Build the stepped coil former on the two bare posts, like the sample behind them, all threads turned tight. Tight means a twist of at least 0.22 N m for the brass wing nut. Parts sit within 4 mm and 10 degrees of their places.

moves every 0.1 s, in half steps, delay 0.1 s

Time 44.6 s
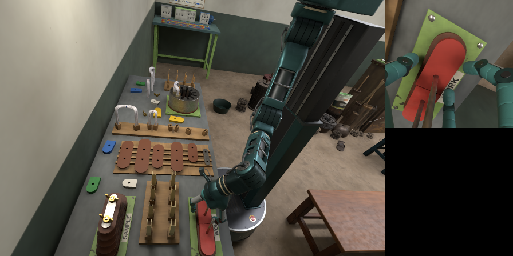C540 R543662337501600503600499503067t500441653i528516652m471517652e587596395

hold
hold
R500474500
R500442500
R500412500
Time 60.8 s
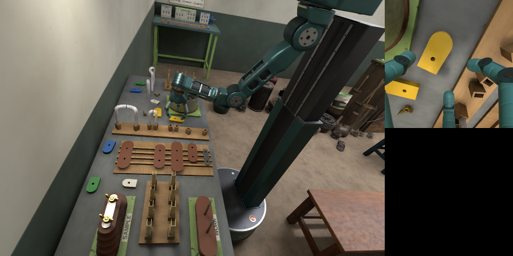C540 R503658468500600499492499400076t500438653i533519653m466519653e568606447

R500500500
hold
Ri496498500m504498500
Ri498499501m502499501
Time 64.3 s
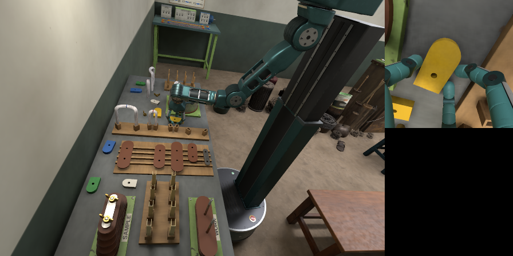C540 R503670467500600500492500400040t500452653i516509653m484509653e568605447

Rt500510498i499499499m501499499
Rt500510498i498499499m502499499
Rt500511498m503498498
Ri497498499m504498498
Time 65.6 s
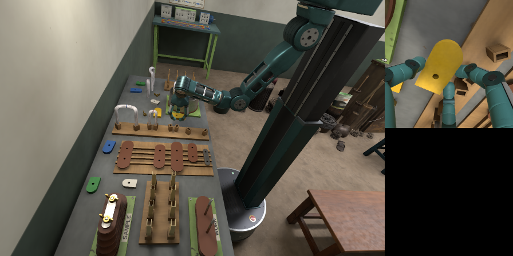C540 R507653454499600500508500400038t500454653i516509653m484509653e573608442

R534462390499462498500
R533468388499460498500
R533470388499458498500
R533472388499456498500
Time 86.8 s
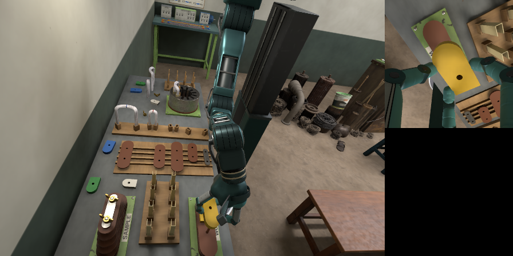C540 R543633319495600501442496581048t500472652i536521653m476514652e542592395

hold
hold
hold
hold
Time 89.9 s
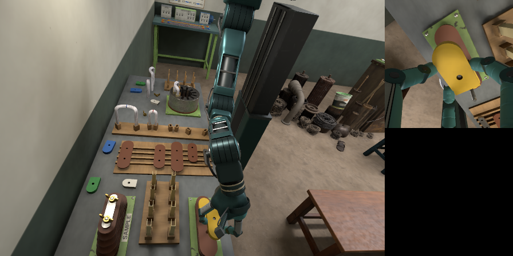C540 R544639317500600500444500583048t500472652i536521653m476514652e541592396

R501514502
R501510502
R500506500
hold
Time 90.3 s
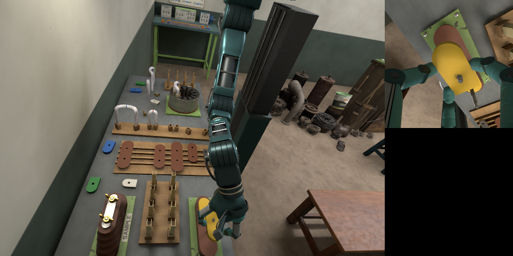C540 R544642317500600500444500583048t500472652i536521653m476514652e541593397

hold
hold
R500512500
R500526500
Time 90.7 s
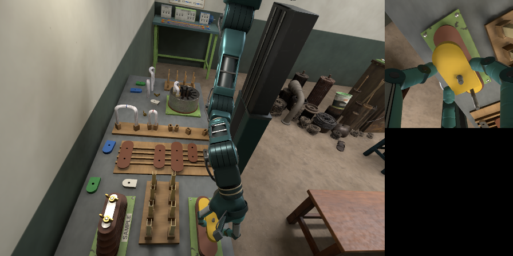C540 R544643317500600500444500583048t500472652i536521653m476514652e541593397

R500538500
R500546500
R500552500
R500552500
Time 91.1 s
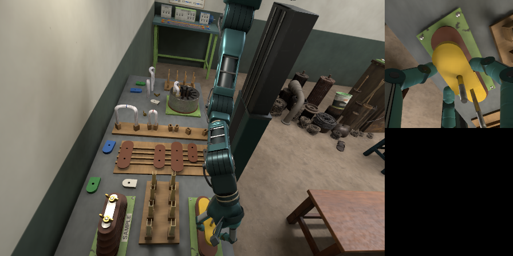C540 R544653317500600500444500583048t500472652i536521653m476514652e542593397

R500542500
R501530502
R501516502
hold
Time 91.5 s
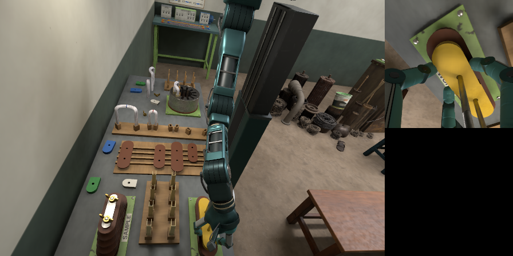C540 R544660317500600500444500583048t500472652i537521653m476514652e542593396

hold
hold
Rt500493500i509505501m495503500
Rt500494499
Rt500494499i509505501
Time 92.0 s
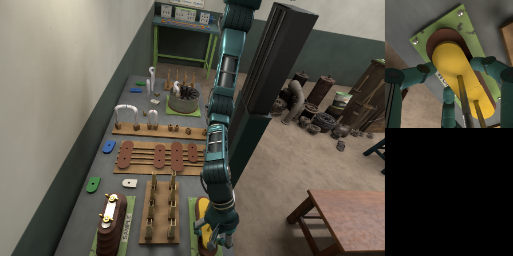C540 R544660317500600500444500583058t500468652i542524654m473516652e542593397

Rt500497500i508505500
Rt500500501i506504499
Ri505503499
Ri503502499
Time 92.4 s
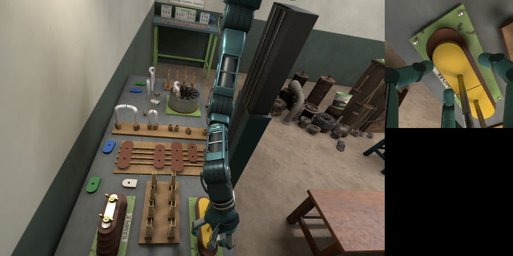C540 R544660317500600500444500583067t500466652i550529653m471517652e542593397

Rt500501500
hold
hold
R500472500
R499442498
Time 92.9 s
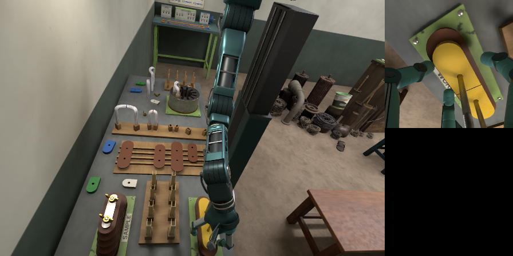C540 R544658317500600500444500583067t500467652i552530653m471517652e542593397

R499412498
R499396503
R495390515
R488400535
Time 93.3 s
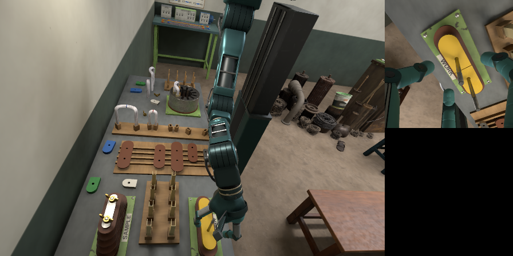C540 R544637318500600499444501583067t500467652i552530653m471517652e541593397

R477436567
R469474596
R464504611
R462518612
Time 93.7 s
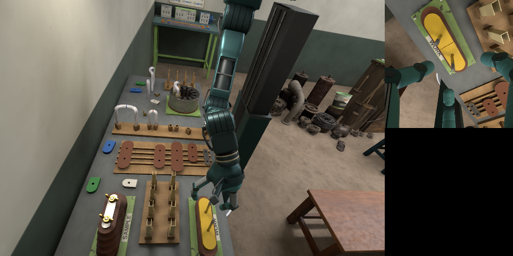C540 R538628335500600499444501583067t500467652i552530653m471517652e539602408

R464528611
R464532609
R465532608502498499500
R464532609
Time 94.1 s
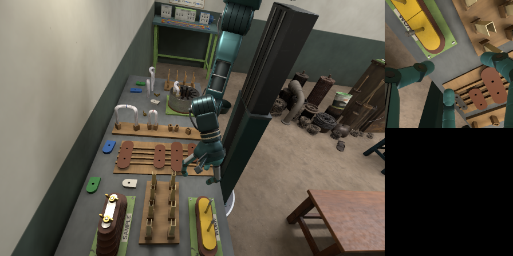C540 R530634359500600499443501582067t500467652i552530653m471517652e538611427

R464532609
R465532608
R465534608
R466536604503498501500
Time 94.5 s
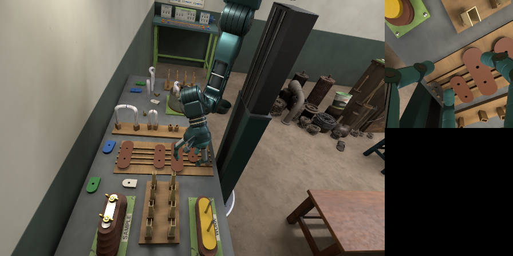C540 R522641382500600499443501582067t500467652i552530653m471517652e543616446

R467546601
R471554591
R480554564
R489546537
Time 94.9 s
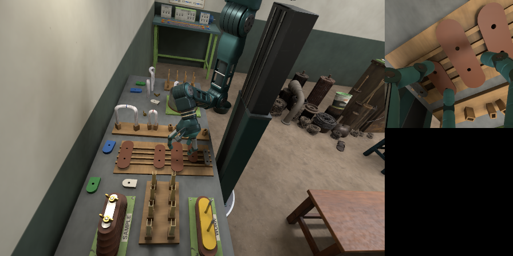C540 R516652401500600499442501582067t500467652i552530653m471517652e551616458

R495526515
R499510503
hold
hold
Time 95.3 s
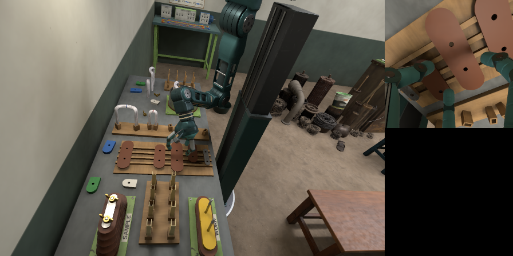C540 R516655403500600500442500582067t500467652i552530653m471517652e553616459

R498528501
R497554499
R500554500
R500536500
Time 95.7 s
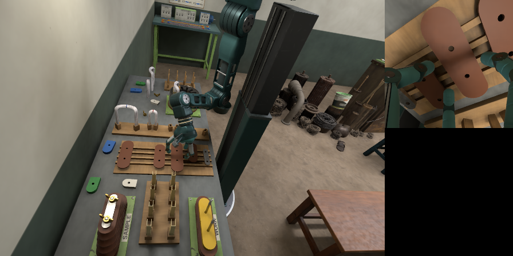C540 R515663403500600500442500582067t500467652i552530653m471517652e554616460

R500526500
R500518500
R500510500
hold
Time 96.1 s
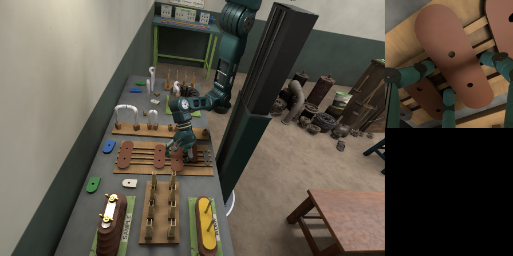C540 R515668403500600500442500582067t500467652i552530653m471517652e554616461

R500500500
hold
Ri492495500
Ri490494500
Ri490494500
Ri490494499
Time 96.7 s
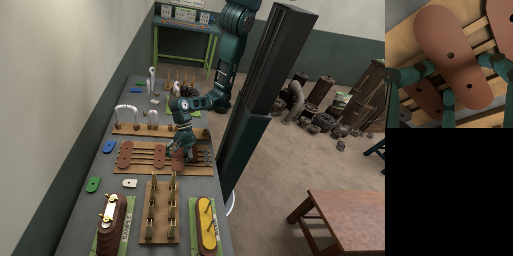C540 R515668403500600500442500582063t500467652i546526653m471517652e554616461

Ri490494499m501499500
Rm502499500
Rm503498500
Rt500502500
Rm504498500
Rt500503500m504498499
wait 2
R500472500
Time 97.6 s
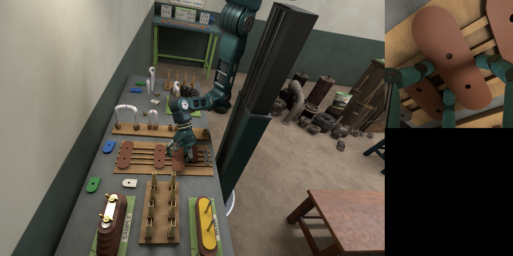C540 R515668403500600500442500582061t500467653i544526653m472516653e554616461

R500440496
R505408485
R511390472
R518392452
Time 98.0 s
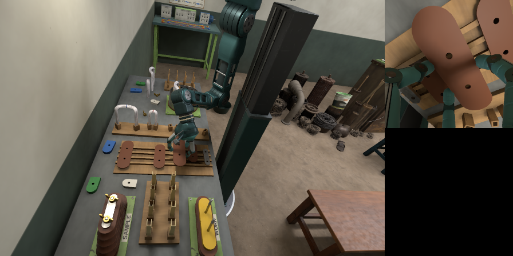C540 R516650400500600500443500582061t500467653i544526653m471516653e550616457

R525404432
R533428410
R539448397
R541466387499502498500
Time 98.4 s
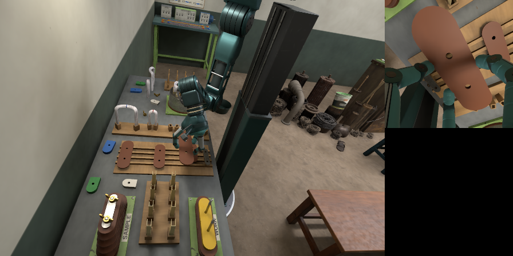C540 R523633382500600500442500582061t500467653i544526653m471516653e540615442

R542478384
R542486384
R542488384
R542490382
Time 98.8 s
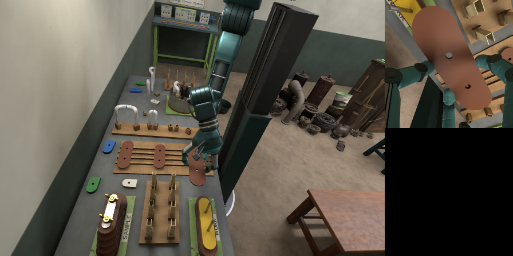C540 R533629357500600501443500582061t500467653i544526653m471516653e538609423

R542492382
R542502382498502501500
R538516390
R527530421
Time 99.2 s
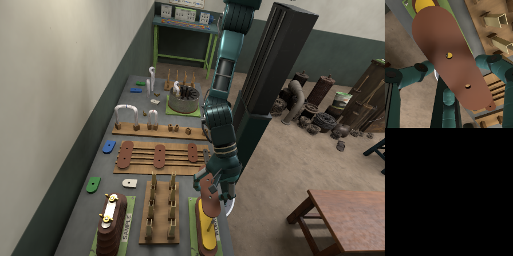C540 R542630332500600501444499583061t500467653i544526653m471516653e541600405

R514536454
R503526481
hold
hold
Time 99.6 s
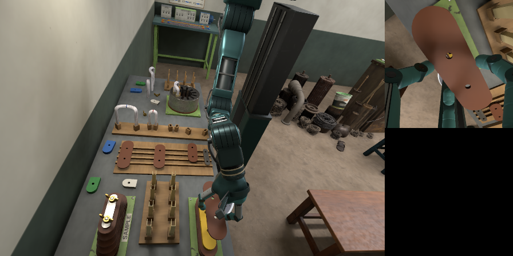C540 R544635326500600500444500583061t500467653i544526653m471516653e542598402

hold
hold
hold
R500504500499500498500
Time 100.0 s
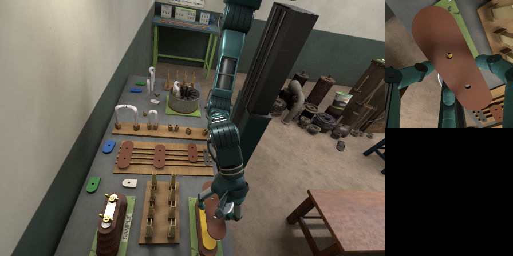C540 R544635326500600500444500583061t500467653i544526653m471516653e542598403

R501510502
R499512503
R500512500
R499510498
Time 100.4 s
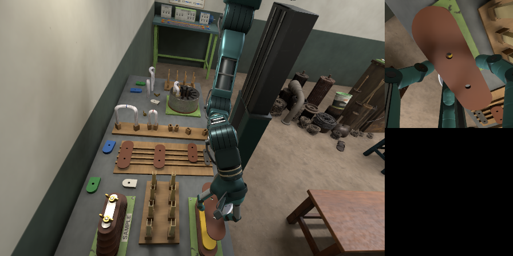C540 R544637326501600500444501583061t500467653i544526653m471516653e542599404

R500506500
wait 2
R500500500
hold
R500502500
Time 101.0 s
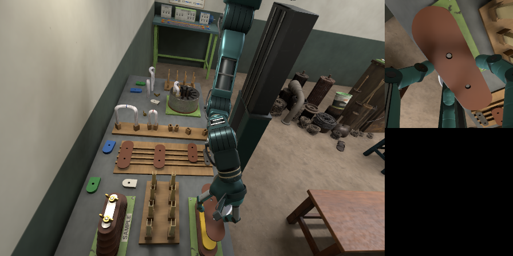C540 R544638326501600500444501583061t500467653i544526653m471516653e542599404

R500510500
R501518502
R500520500
R500518500
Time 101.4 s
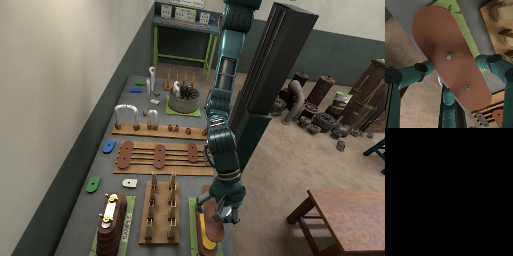C540 R544641326501600500444501583061t500467653i544526653m471516653e542599404

R500514500
R500510500
R501506502
hold
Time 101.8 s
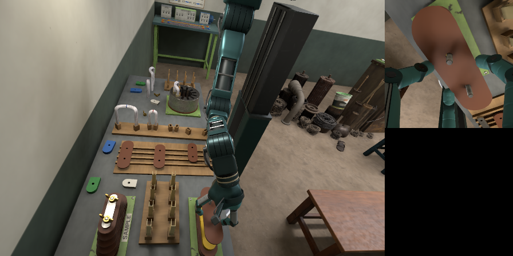C540 R544643326501600499444501583061t500467653i544526653m472516653e542600405

hold
hold
R499512498
R498528501
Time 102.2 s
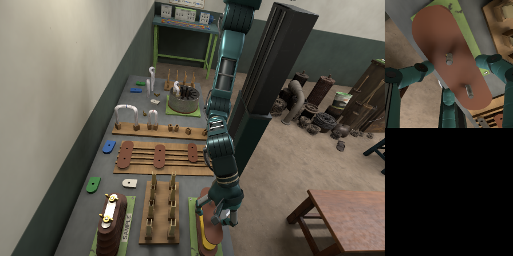C540 R544644326501600500444501583061t500467653i544526653m472516653e542600405

R498546501
R500554500
R500550500
R500536500
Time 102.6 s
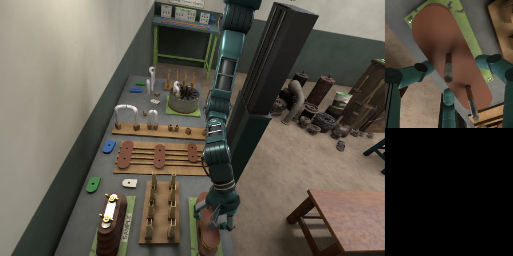C540 R544654326501600500444501583061t500467653i544526653m472516653e542600406

R500518500
hold
hold
Rt500493500i506504500m493504500
R500500500t500490500i510506500
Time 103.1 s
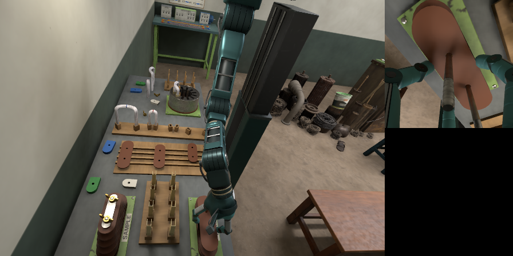C540 R544658326501600500444501583061t500467653i544526653m471517653e542601406

Rt500490500i510506500
Rt500496500i505503500
Rt500502500i499499500m500500499
Ri497498500m501499500
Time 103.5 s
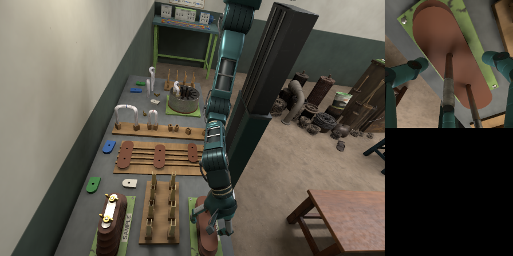C540 R544658326501600500444501583079t500458653i553531653m465520653e542601406

Rt500503500
Ri498499499
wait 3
R501472502t500502499i497498500m501499499
R501438502i492496500
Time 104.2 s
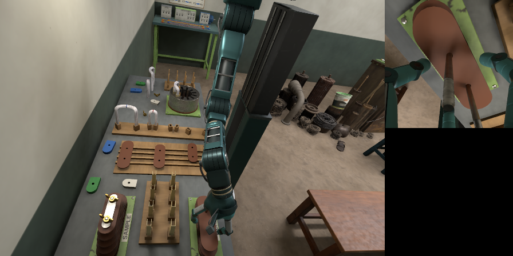C540 R544657326501600500444501583074t500461653i550529652m466520653e542601406

R500406500i489494501m501499500
R496390506500502500500i489494500
R477408539499514498500i490494500
R453440577501528497500t500502500i498499500m504498500
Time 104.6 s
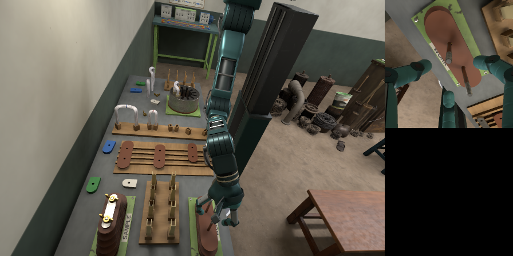C540 R543637327501600498445502584063t500463652i539522652m467519652e541601406

R441462601503534497500t500507499i494497499m510494498
R437470607501538497500t500499500i497498500m499500500
R436478611501540497500
R438482609504538499500t500496501
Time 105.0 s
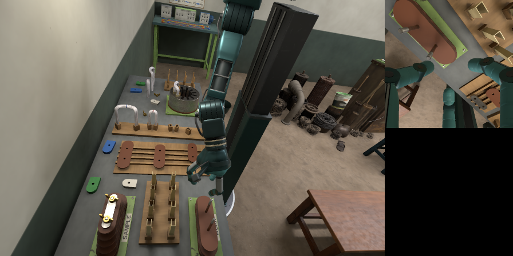C540 R531629348503600497468503595054t500465652i534519652m471516652e538609421

R436488609506538498500
R436490609504538499500
R436494611504540499500
R437496613504540499500
